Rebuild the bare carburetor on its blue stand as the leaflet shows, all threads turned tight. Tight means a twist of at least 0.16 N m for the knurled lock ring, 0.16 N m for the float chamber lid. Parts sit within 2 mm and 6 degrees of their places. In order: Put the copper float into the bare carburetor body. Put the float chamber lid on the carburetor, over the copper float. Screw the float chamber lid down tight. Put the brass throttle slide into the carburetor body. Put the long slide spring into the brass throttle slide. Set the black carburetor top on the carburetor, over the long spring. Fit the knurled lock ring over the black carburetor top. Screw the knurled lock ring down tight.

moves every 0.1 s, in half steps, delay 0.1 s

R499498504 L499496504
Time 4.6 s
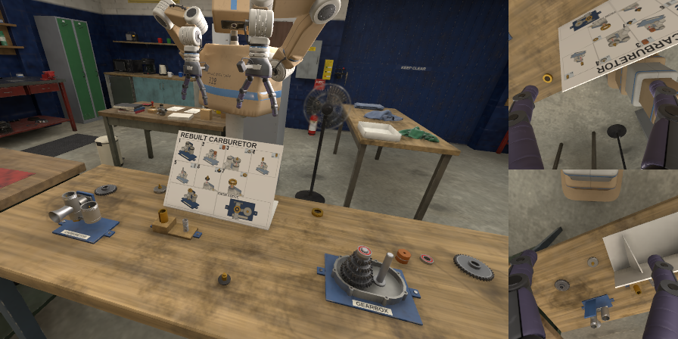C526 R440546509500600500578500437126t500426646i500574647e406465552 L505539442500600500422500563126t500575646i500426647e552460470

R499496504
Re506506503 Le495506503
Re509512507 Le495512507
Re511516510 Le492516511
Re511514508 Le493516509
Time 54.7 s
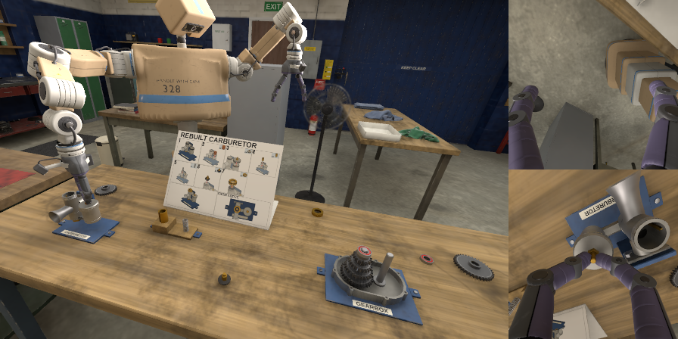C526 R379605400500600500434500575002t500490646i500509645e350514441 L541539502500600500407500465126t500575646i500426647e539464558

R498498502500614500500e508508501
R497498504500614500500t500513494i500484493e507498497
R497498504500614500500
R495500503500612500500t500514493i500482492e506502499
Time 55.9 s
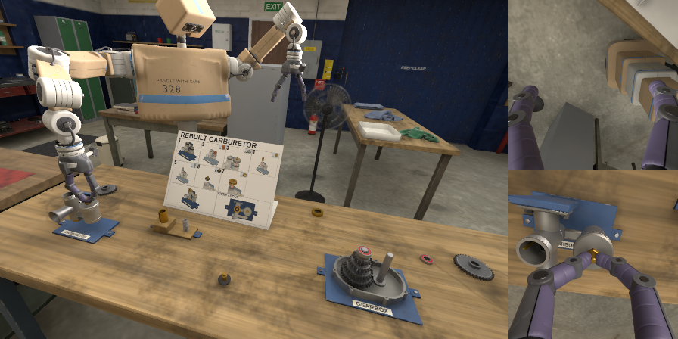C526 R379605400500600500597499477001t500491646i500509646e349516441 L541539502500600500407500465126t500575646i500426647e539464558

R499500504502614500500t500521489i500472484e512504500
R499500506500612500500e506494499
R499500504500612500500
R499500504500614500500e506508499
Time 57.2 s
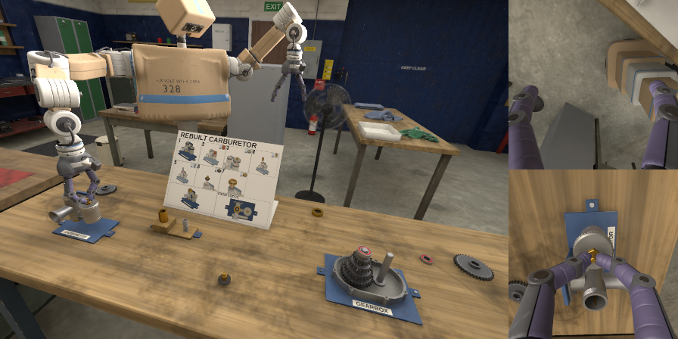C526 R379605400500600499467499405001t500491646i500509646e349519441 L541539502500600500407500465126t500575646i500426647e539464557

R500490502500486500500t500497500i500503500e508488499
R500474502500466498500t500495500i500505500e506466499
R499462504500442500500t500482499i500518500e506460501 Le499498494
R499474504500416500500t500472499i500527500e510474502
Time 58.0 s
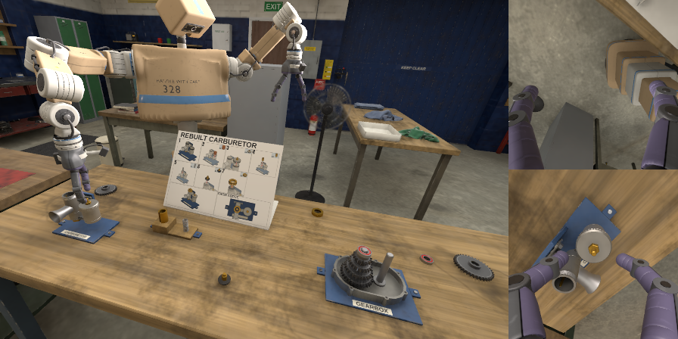C526 R379600400500600500552500414057t500462646i500536647e349510441 L541539502500600500407500465126t500575646i500426647e539464558

R499502504500384500500
R499502504500382500500e508498499
R499502504500380500500e506506499
R498502502500382500500e505510497
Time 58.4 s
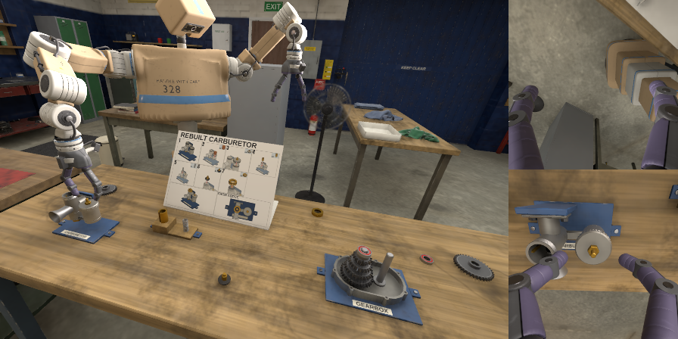C526 R379601400500600500599500485060t500462646i500538646e351508442 L541539502500600500407500465126t500575646i500426647e539464558

R498502502500380500500
R497502504500380500500e508504499
R499502504500380500500e506510499
R498502502500382500500
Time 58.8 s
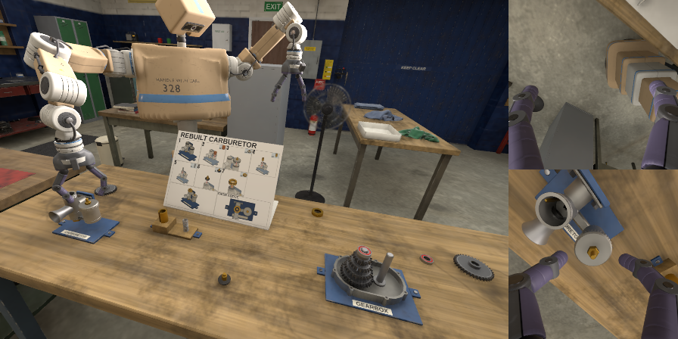C526 R379602400500600500574500567060t500462646i500538646e351509441 L541539502500600500407500464126t500575646i500426647e539464557

R500504502500380500500e507506497
R499512504500380500500
R497522504500382500500e509520497
R498528502500380500500e511530498
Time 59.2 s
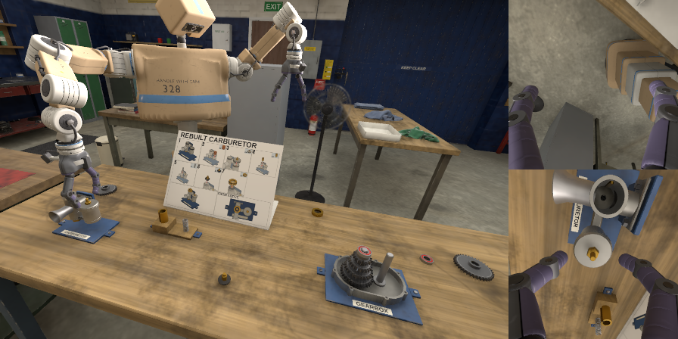C526 R379604400500600500496500600060t500462646i500538646e351510441 L541539502500600500407500465126t500575646i500426647e539464558

R497530504500388500500e509528495
R497518504500428500500
hold
R499498504
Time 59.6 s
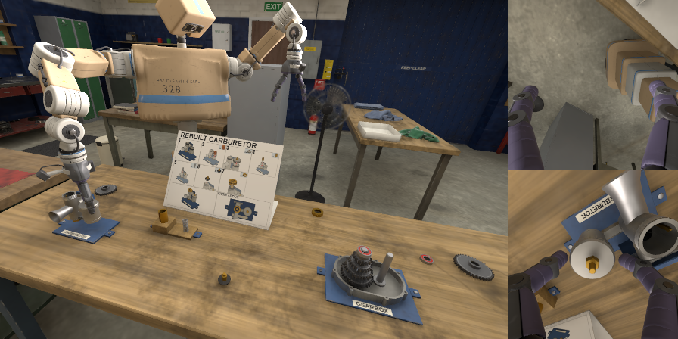C526 R379610400499600500430499571060t500462646i500538646e352514441 L541539502500600500407500465126t500575646i500426647e539464558

hold
hold
hold
Rt500505500i500495500
hold
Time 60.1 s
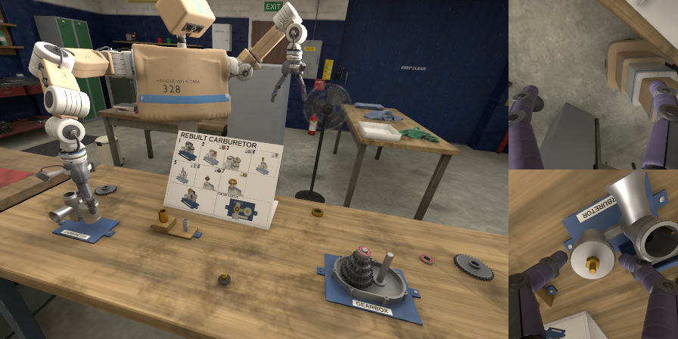C526 R379610400499600500429499570060t500462646i500538646e352514441 L541539502500600500407500465126t500575646i500426647e539464558

Rt500505500i500495500
Rt500505500i500495500
Rt500501500i500495500
Ri500499500
Rt500509498i500489498
Rt500518495i500477493
Rt500525492i500468488
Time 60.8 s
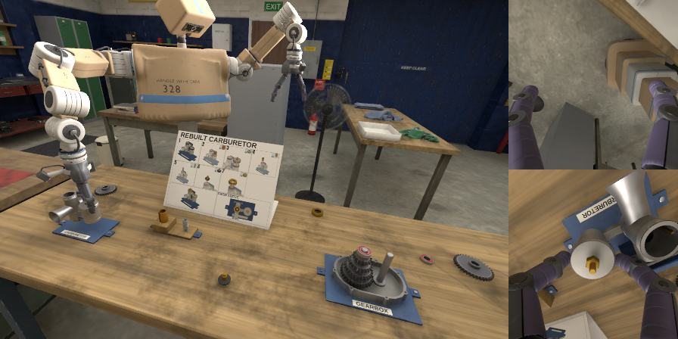C526 R379610400499600500429499570048t500467646i500531646e352514441 L541539502500600500407500465126t500575646i500426647e539464558

Ri500469489
R498496502500524500500t500524493i500468489
R498496502498566500500
R497496504498598500500
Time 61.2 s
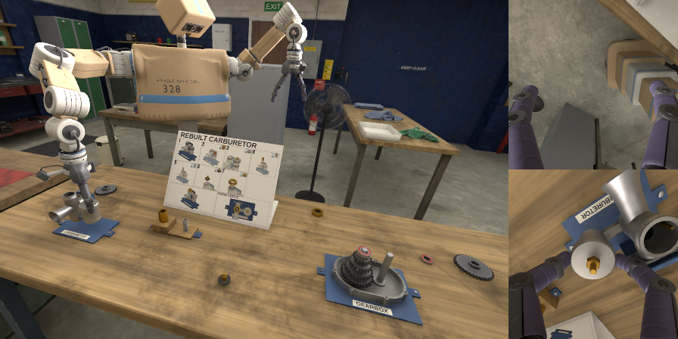C526 R379610400499600500439499579046t500468646i500531646e352515441 L541539502500600500407500465126t500575646i500426647e539464558

R497496504500608500500
R497498504500612500500
R497498504500612500500
R497496504500602500500e508508499
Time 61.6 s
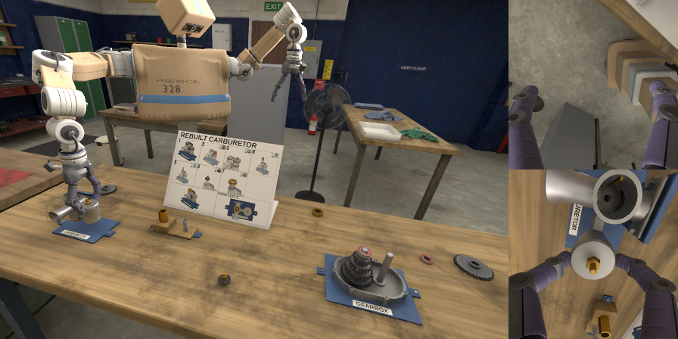C526 R379610400500600500515500599046t500468646i500531646e351519441 L541539502500600500407500464126t500575646i500426647e539464558

R497496504500588500500
R497496504500576500500
R497498504500564500500e508500501
R497498504500558500500
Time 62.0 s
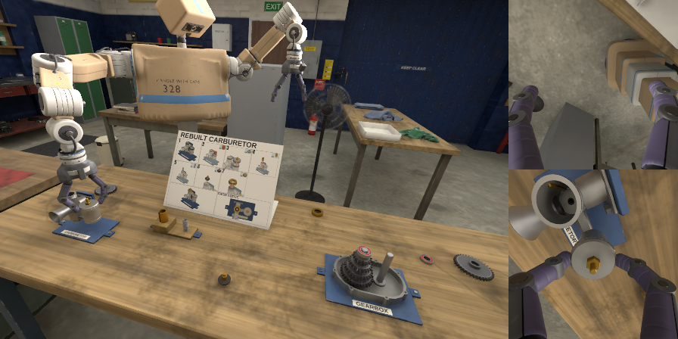C526 R379610400500600500569500572046t500468646i500531646e351520441 L541539502500600500407500465126t500575646i500426647e539464558

R497496506500552500500e506498499
R500496502498538500500
R500496500498520500500
hold
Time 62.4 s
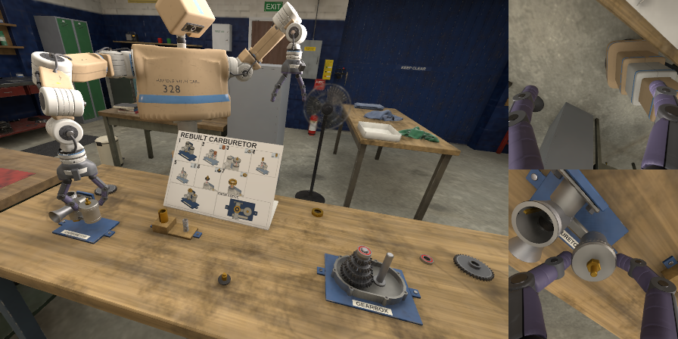C526 R379610400500600500588500548046t500469646i500531646e351520441 L541539502500600500406500465126t500575646i500426647e539464558

hold
R500496502
Rt500512497i500483496
Rt500501500i500500501
Rt500498500i500502500
Rt500496500i500504500
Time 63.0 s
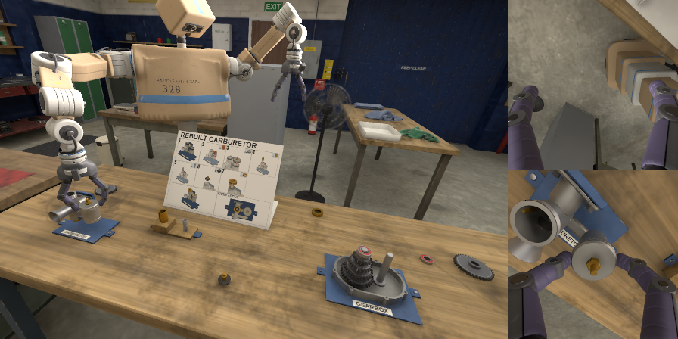C526 R379610400500600500588500547047t500468646i500532647e350520441 L541539502500600500407500465126t500575646i500426647e539464558

Rt500494500i500505500
Rt500494500i500505500
Rt500497500i500503500
Ri500501500
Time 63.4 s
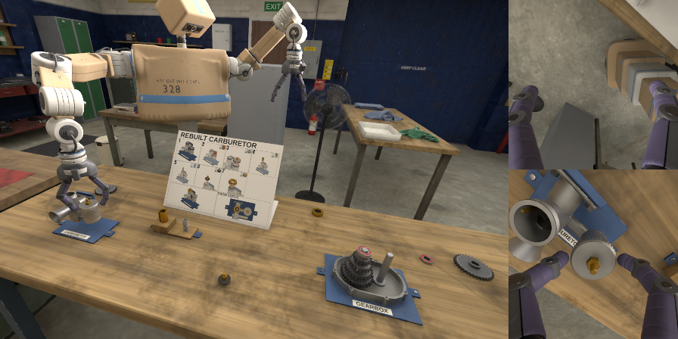C526 R379610400500600500589500546058t500462646i500537647e350520441 L541539502500600500407500465126t500575646i500426647e539464558

R499488504
R499470504
R501452506500506500500e500466498
R508440513500514500500e502450502
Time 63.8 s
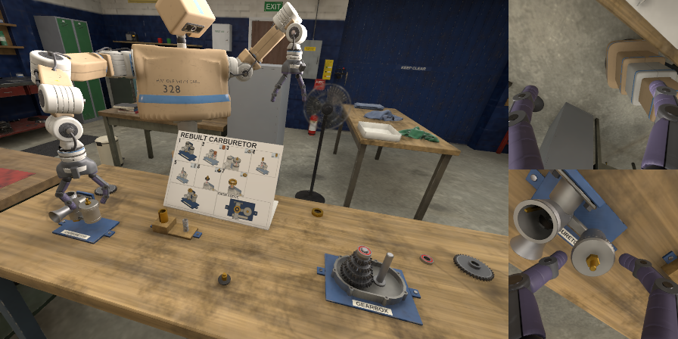C526 R379607400500600500589500546060t500461646i500538647e350518441 L541539502500600500407500465126t500575646i500426647e539464558

R526448528500524500500e504458501
R545474548502536500500e510476500
R556498557502538500500e518490499
R554512557502534500500e521504497
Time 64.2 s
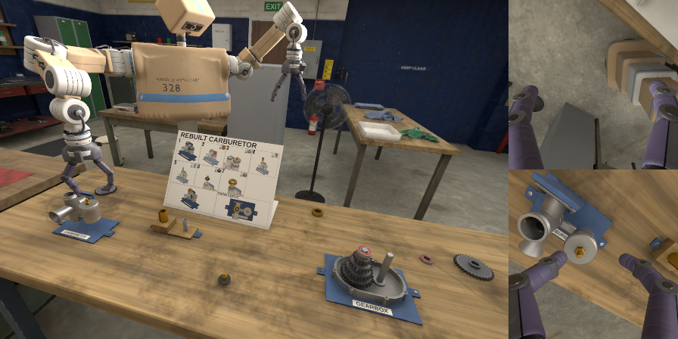C526 R385598405500600500596500530060t500461646i500538647e349509441 L541539502500600500407500464126t500575646i500426647e539463558

R545510548500530498500e520498499
R535506538500522498500e518498499
R520500525500512500500e516500499
R510498514
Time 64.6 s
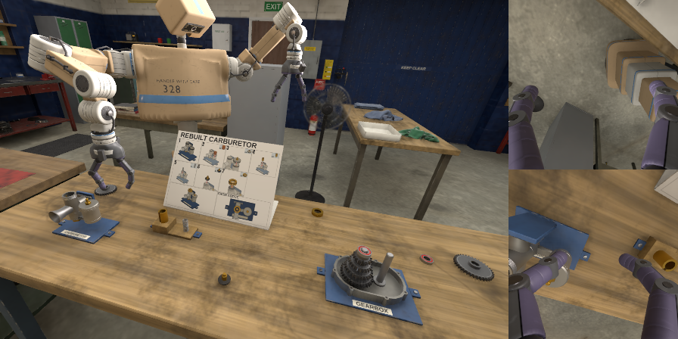C526 R395601415500600500600500509060t500461646i500538647e352509441 L541539502500600500407500465126t500575646i500426647e539464558

hold
hold
hold
B502503499
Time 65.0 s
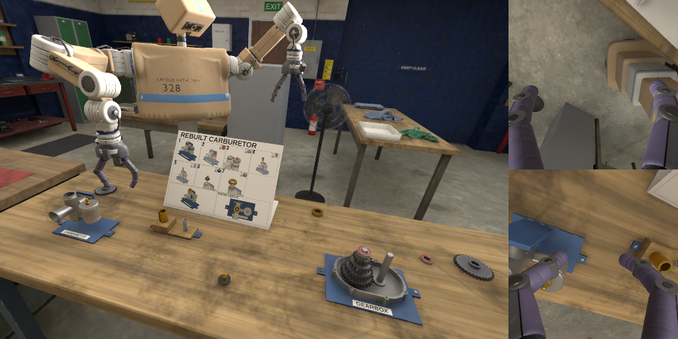C526 R396601417500600500600500507060t500461646i500538647e354509441 L541539502500600500407500464126t500575646i500426647e539463557

B507511496
B515523492
B523534489
B528542486
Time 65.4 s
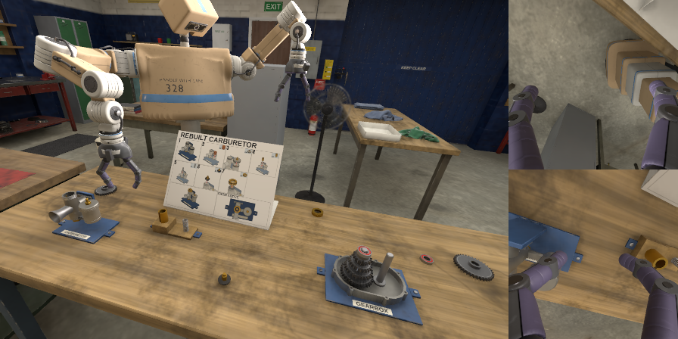C526 R401601416500600500600500505060t500461646i500538647e358509441 L547539498501600500406501466126t500575646i500426647e545463554

B532548484
B534550483
B533549483
B528543485
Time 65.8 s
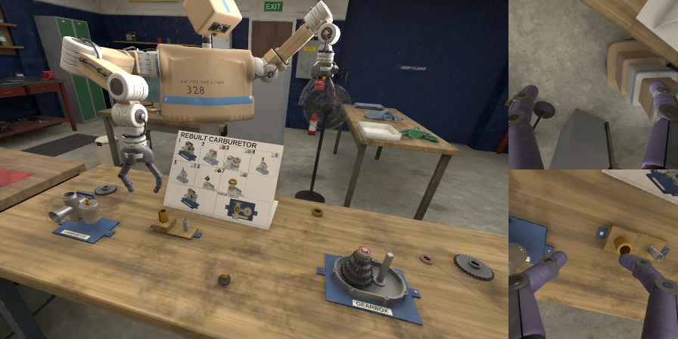C526 R420601410500600500600500500060t500461646i500538647e377509438 L570540486500600500404500471126t500575646i500426647e569463543

B524536488
B517526491
B508512496
hold
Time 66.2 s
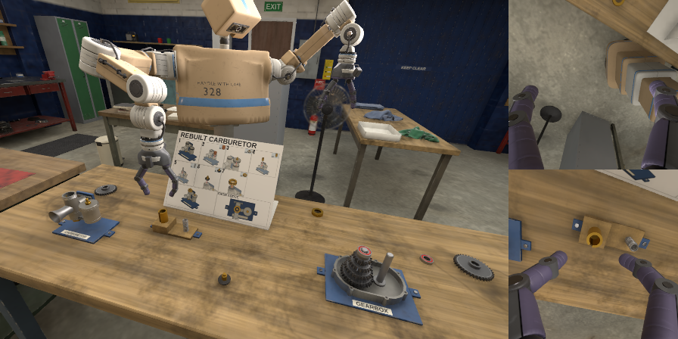C526 R432601407499600500600501497060t500461646i500538647e390509436 L585540478500600500404500474126t500575646i500426647e586463534

hold
hold
hold
hold
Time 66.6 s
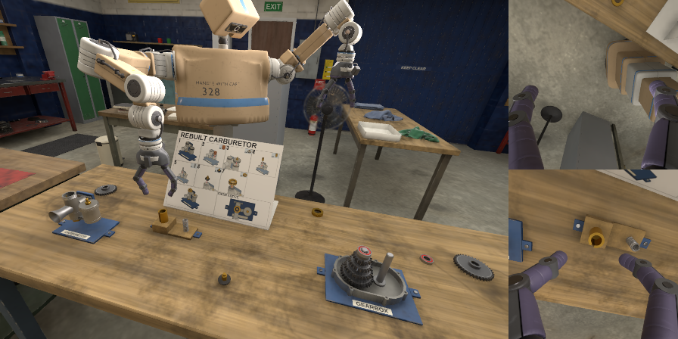C526 R431601407500600500600500497060t500461646i500538647e391509435 L583539478500600500404500474126t500575646i500426647e587463533

hold
hold
hold
hold
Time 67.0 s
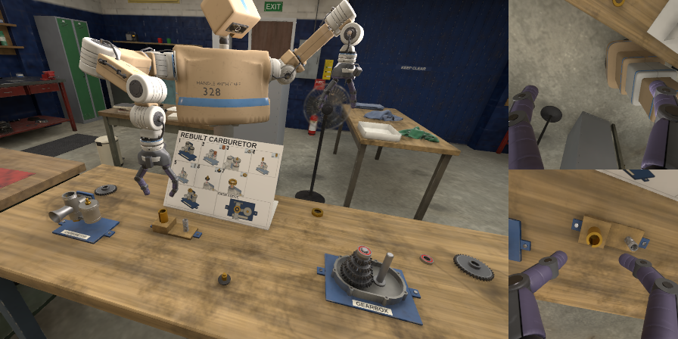C526 R432601407500600500600500497060t500461646i500538647e391509435 L584539478500600500404500474126t500575646i500426647e588463533

R498500502t500501500i500499500
R500510502t500505500i500495500
R500524502
R500534502t500506499i500491498
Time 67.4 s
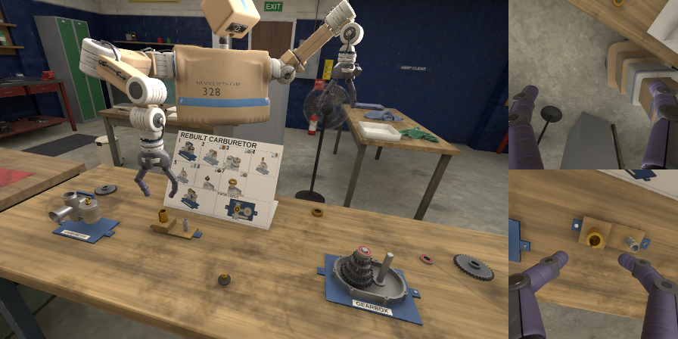C526 R432603407500600500600500497056t500464646i500536647e392510435 L584539478500600500404500474126t500575646i500426647e588463533

R500538502t500501500i500498500
R500540502
R498540502t500499501
R498538502
